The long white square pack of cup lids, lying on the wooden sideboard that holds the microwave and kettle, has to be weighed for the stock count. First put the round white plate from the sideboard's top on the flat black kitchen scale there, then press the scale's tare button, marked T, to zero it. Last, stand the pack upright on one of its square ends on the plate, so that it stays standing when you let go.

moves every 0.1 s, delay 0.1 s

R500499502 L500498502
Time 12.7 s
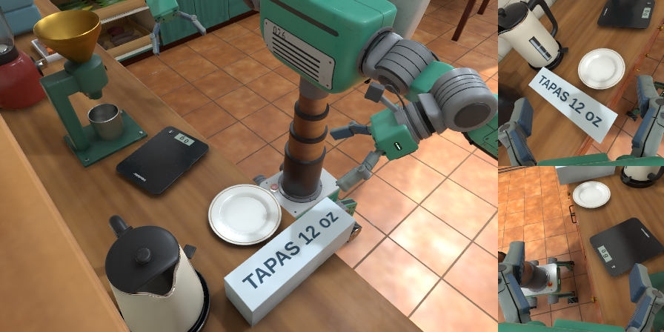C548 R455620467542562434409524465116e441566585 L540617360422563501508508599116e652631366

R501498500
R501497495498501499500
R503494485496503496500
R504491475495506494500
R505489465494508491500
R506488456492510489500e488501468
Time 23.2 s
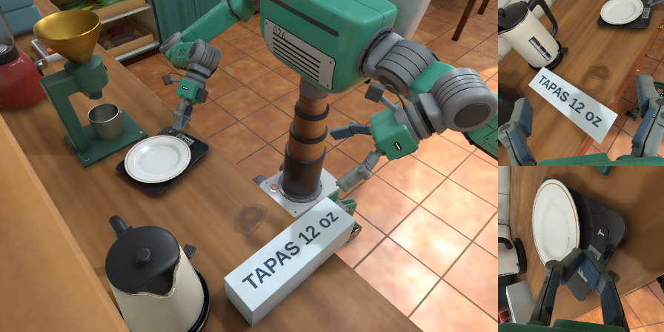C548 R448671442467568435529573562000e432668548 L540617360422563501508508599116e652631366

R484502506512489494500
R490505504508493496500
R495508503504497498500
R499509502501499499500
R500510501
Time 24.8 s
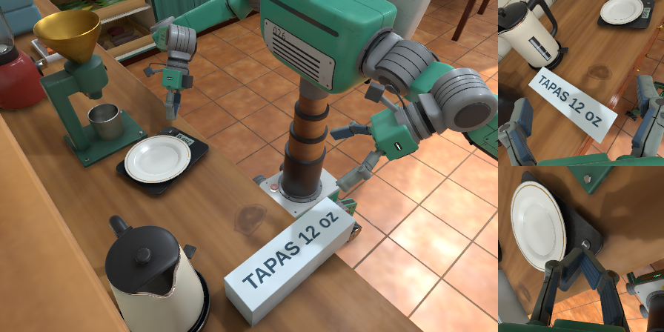C548 R443666452483581445524558578000e424654555 L540617360422563501508508599116e652631366

hold
hold
hold
hold
R496496506500498502533 L501500500500498498500
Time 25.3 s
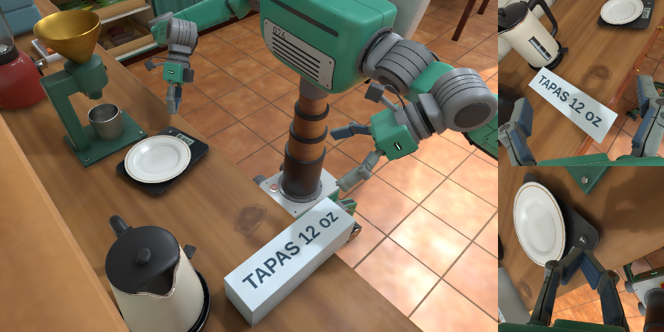C548 R444664453483582445524558578000e424654555 L540617360422563502508508599116e652631366

R491492511501497504540 L502503498501495496500
R483488519502495507540 L502508496501491494500
R477484526502493509540 L503512493502488491500
R473481530502491511540e497473537 L502514492502486489500
R473481531503491511540e498465540 L500515491502485489500
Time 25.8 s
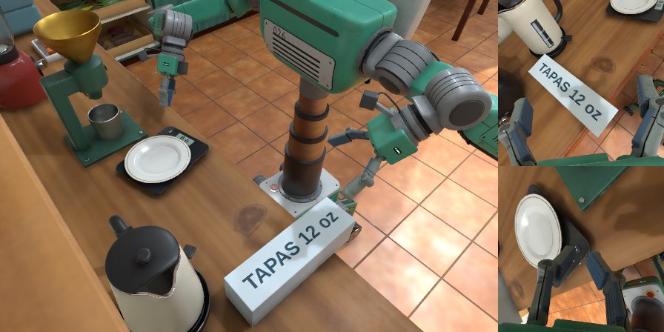C548 R437660460479581445512558581031e423648564 L541621357428569494497506600116e651629366

R473482530503491511540e502469537 L499517491502484490500
R475483528502492510540 L498518491502483490500
R481487522502494508531 L496519492502483491500
R487490514501496505500 L493519493502483493500
R494495507501498503500 L492522495503482494500
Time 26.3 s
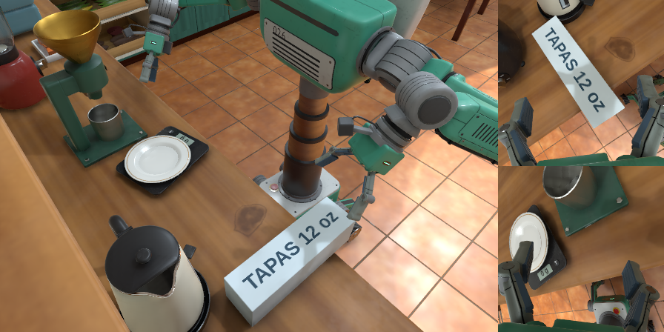C548 R423652474472579445489554583113e424634583 L540631352446582479469504595116e647621361

L491523496503482495500
L491522498503483497500
L492521499503484499500
L494516500502487500500
L497509501501492500500
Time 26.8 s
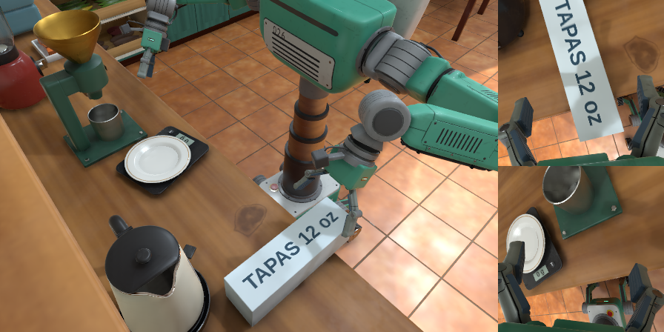C548 R422651475471579445486553584116e425633585 L535644349461587470441501580116e639613357

L499503502501496500500
hold
hold
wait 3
L501497502
L501496502
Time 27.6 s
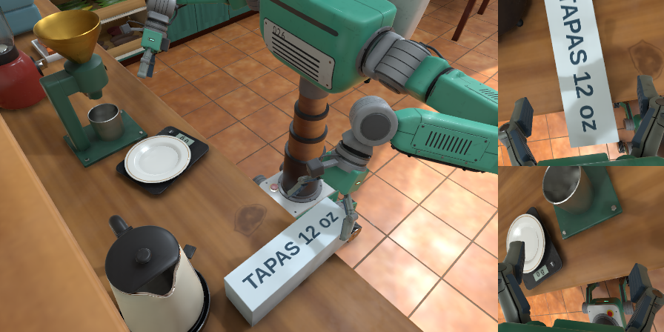C548 R422651475471579445486553584116e424633585 L534647349463587468434500575116e637611356

hold
hold
hold
L497506499
L493514496
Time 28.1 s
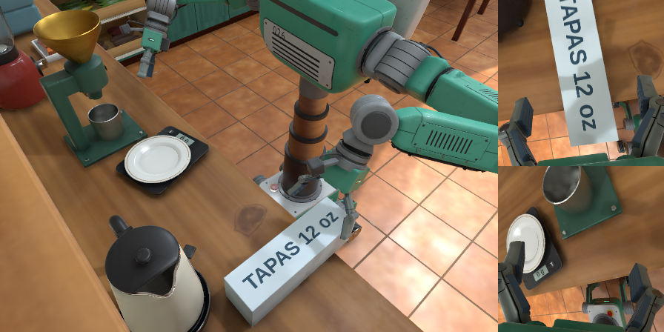C548 R422651475471579445486553584116e424633585 L534647349463587468434500575116e637611356

L490523492
L487529489
L486532489
L487530489499500501500
L490524491
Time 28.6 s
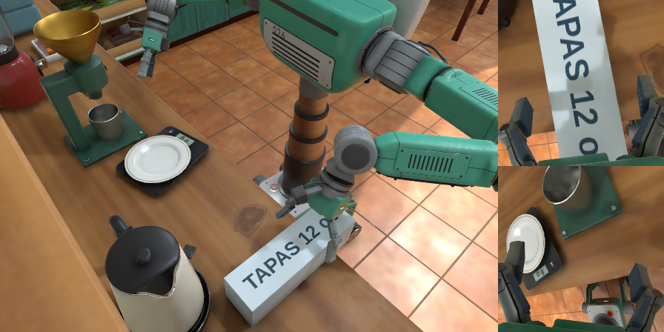C548 R422651475471579445486553584116e424633585 L528662344464588468434500575116e632610353

L493517494500500501460
L495511497500500501460
L497507499500500500460
L499502500499500500460
L500499500499500500460
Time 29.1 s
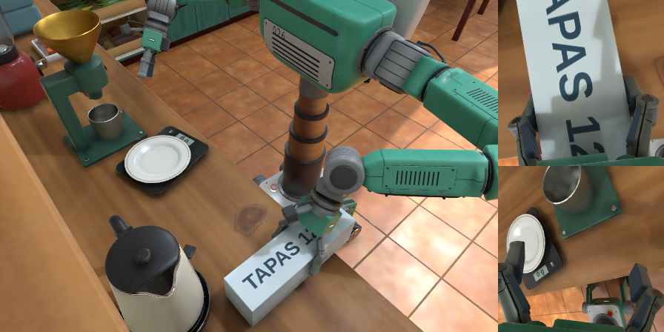C548 R422651475471579445486553584116e424633585 L524670340463587468434500575090e628609352

L500498501500500500490
L500498501500500500490
L500498501500500500490
hold
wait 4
L501493501
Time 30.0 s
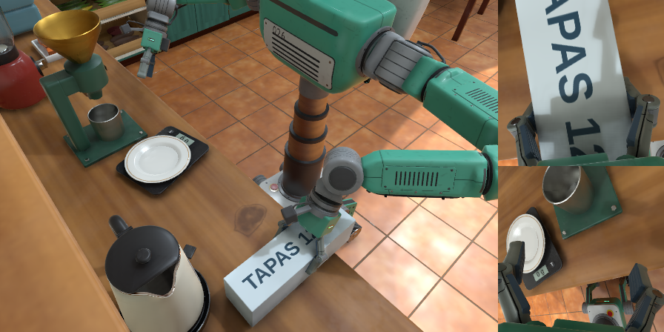C548 R422651475471579445486553584116e424633585 L524670340463587468434500575089e628609351

L501487502
L500478504499502500500
L500471506497504498500
L499464510494507496500
L498460515491510494500
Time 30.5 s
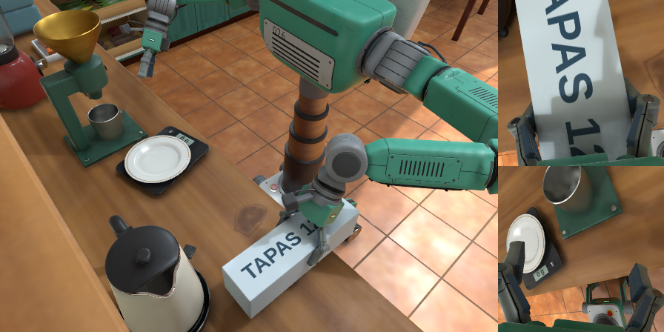C548 R422651475471579445486553584116e424633585 L524660342463587467437503578089e629608352

L498458518490512493500
L498457519489513492500
L497458519489513492500e484479499
L496460519489513492500
L495462519489514492500
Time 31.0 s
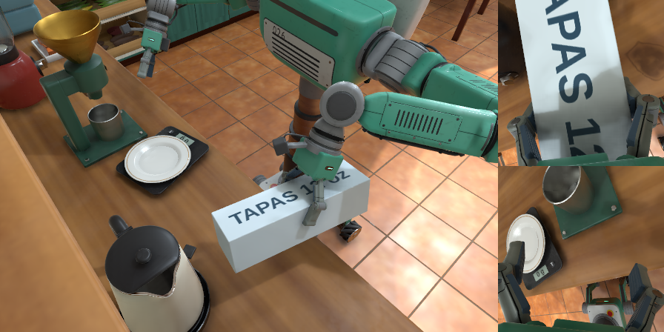C548 R422651475471579445486553584116e424633585 L523639351467585459459526587089e624598352

L494462519488514493500
L494463519488513493500
L493465518489513492500
L492468517489513492500
L492469517489514492500
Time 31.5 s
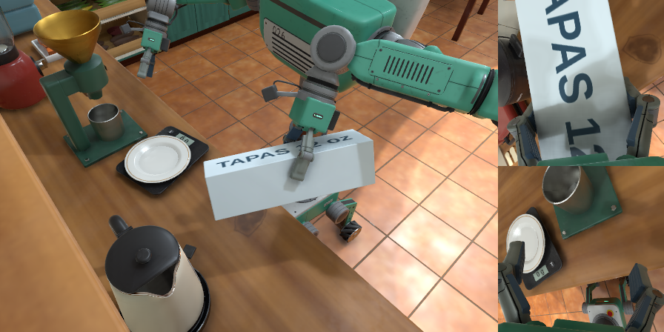C548 R422651475471579445486553584116e424633585 L519620360467580450486549586089e615584353

L492470517489514492500
L491472517489513493500
L490475517488513493500
L489477517488514492500
L489478516489514493500
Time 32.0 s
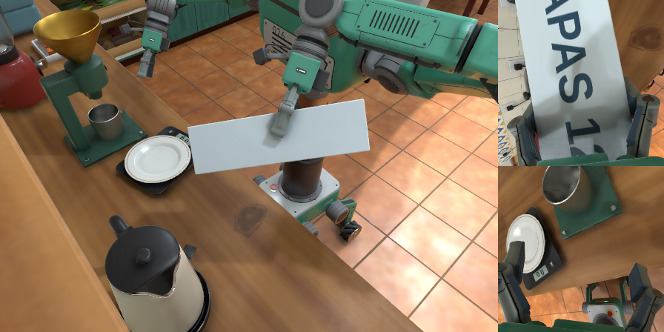C548 R422651476471579445486553584116e424633585 L514607368465573442516566574089e607572358

L489480516489513493500
L488482516489513493500
L487484516489514493500e483488508
L487487515489514493500e484491507
R501498500 L486490514489513492500
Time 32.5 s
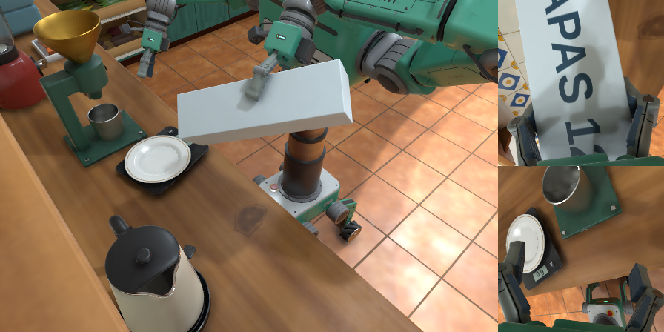C548 R422651476471579445486553583116e424633585 L506597377460567437542574552089e600562363

L486491515488513493500
L485492515488514493500
L485495515489514493500
L484498514489514492500
L483500514489514492500
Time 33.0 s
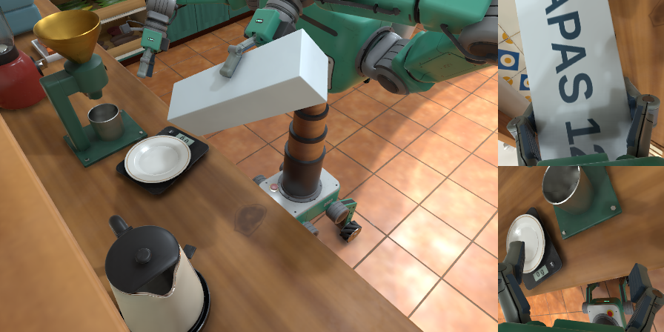C548 R422651476471579445486553583116e424633585 L498594384453560435563575523089e592557368

L483501514489513493500
L483502515489513493500
L483504514489514493500
L482506514489514493500
L481508513489514493500
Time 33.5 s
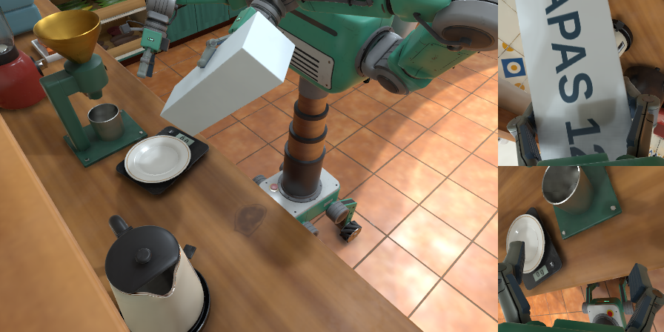C548 R421651476471579445486553583116e424633585 L487597392445554436575565490089e582553372

L480509513489514492500
L481509513489513492500e478502505
L480510514489514493500
L479512514489514493500
L479513513489514493500
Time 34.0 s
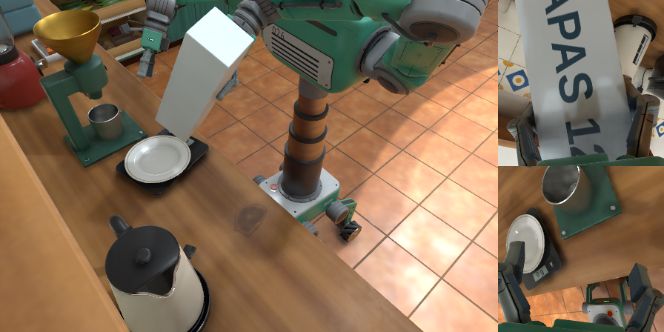C548 R421651476471579445486553583116e424633585 L475603399437550440577549459089e571553376

L479513513489514493500
L479515513489514493500
L478516513489514492500
L477516513489513492500
L476517513489513493500
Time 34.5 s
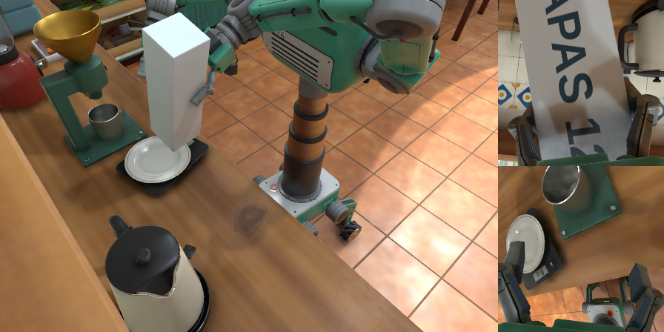C548 R421651476471579445486553583116e424633585 L462611406430548447569526432089e560554380

L475519514490513494500
L472521515491512494500e471513509
L469524516492510494500
L467526516493509495500
L473524513495507497500
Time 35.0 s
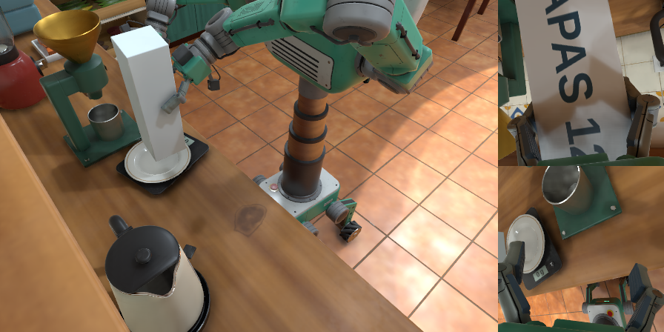C548 R421651476471579445486553583116e424634585 L446624414426549454555505417089e545558387

L482519510497504499500
L493512504499502500500
L500505501
L502501499
hold
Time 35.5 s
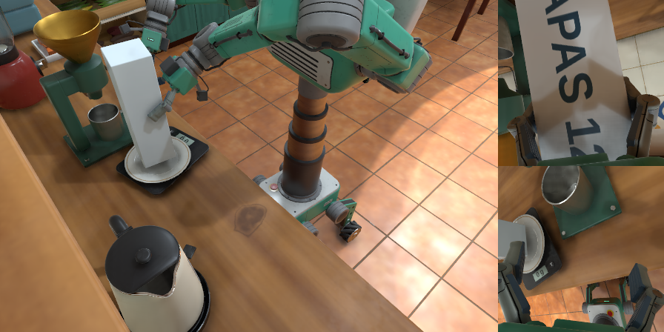C548 R421651476471579445486553583116e424634584 L439632417424549456550500413089e536564391

L502498500
hold
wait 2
L502499499
L503499499
hold
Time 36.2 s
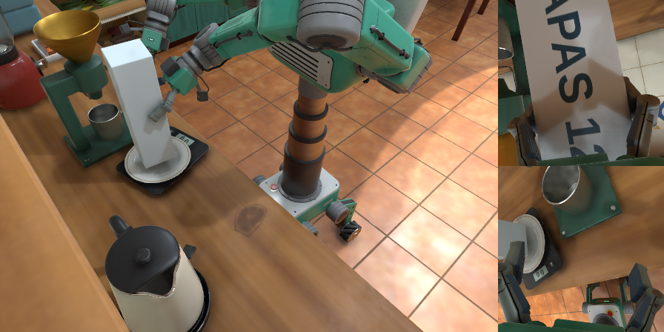C548 R421651476471578445486553583116e424634585 L439632417424549456550500413089e536564391

L502498499
hold
hold
L502503500
L502507500
L502510500
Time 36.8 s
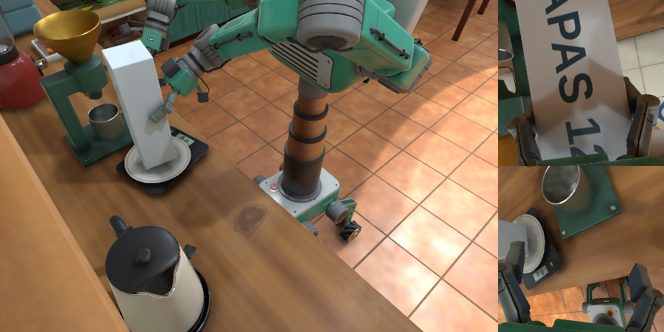C548 R421651476471578445486553583116e424634585 L439633417424549456550500414089e535564391

L502510500
L502508500
L502504500
L502501499
hold
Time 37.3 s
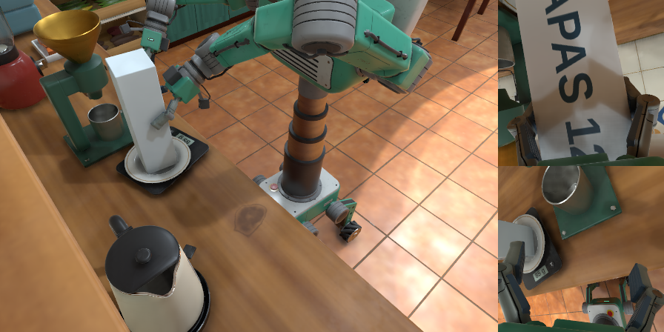C548 R421651476471578445486553583116e424634585 L439638417424548456550500413089e533566391

hold
L501500499500500499521
hold
hold
hold
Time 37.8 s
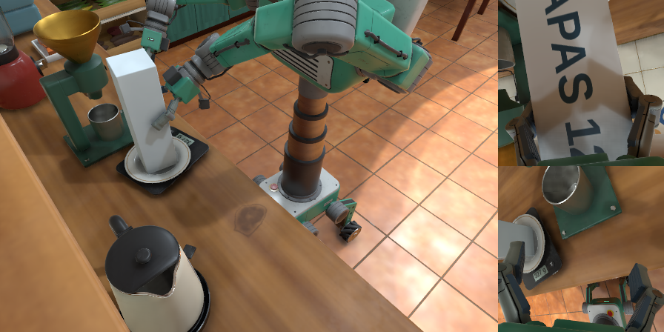C548 R421651476471578445486553583116e424634585 L439638417424549456550500413104e533566391

hold
hold
L502498501
L506497502
L510495504e501500499
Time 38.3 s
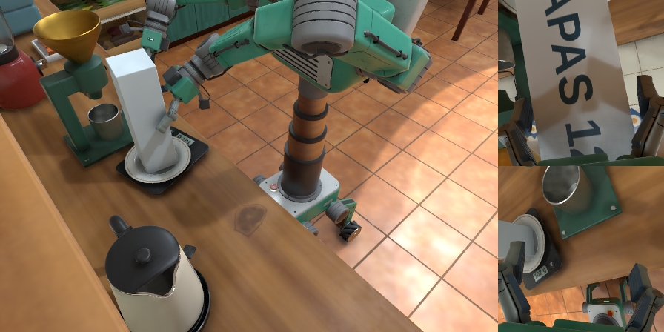C548 R421651476471579445486553583116e424634584 L440638417425549456550500413116e533566391

L517492508e503496499
L524490512e506491502
L529487516e508488505
L533486518e509487506
L537485520e510484507
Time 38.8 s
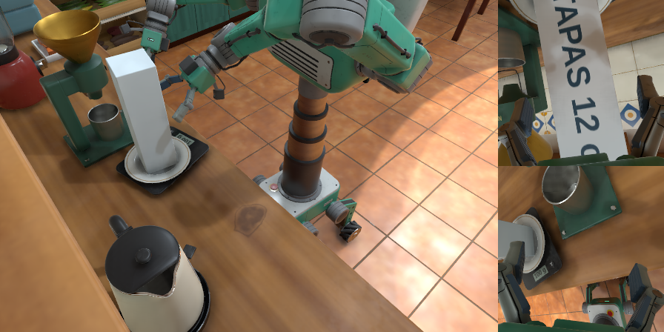C548 R421651476471579445486553583116e424634585 L450634423424549456550500413116e537562391

L540484521e511483509
L540484521e512484510
L537485520e511486510
L528489515
L519492509
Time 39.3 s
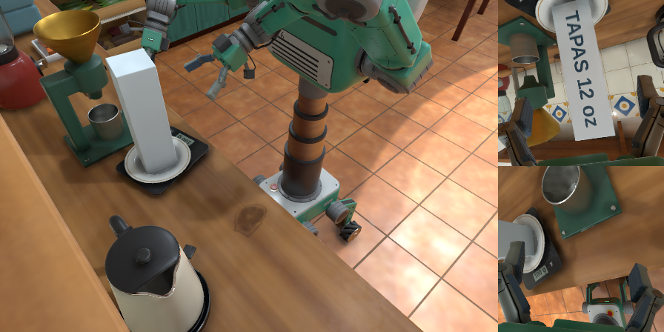C548 R421651476471578445486553583116e424634585 L470626434424549456550500413116e544553395

L510496504
hold
hold
hold
hold
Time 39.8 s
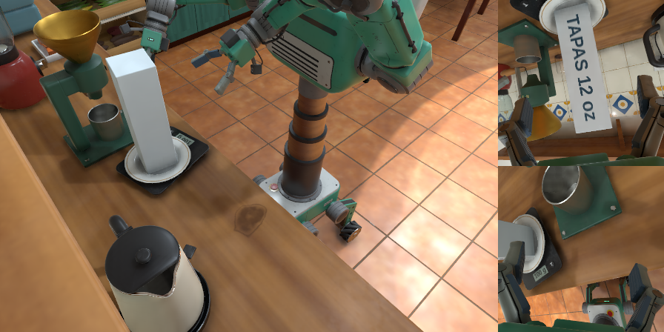C548 R421651476471578445486553583116e424634585 L473625436425549456550500413116e545551397

hold
hold
hold
hold
hold
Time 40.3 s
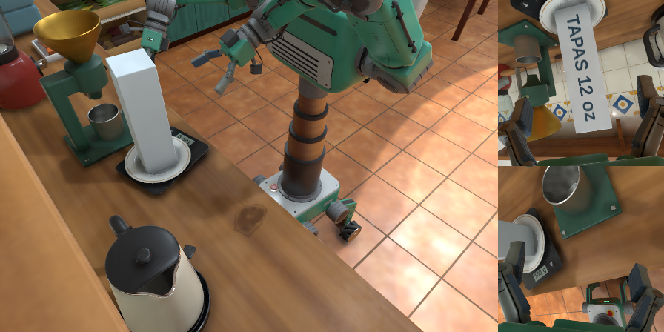C548 R421651476471578445486553583116e424634584 L473625436425549456550500413116e545551397

done
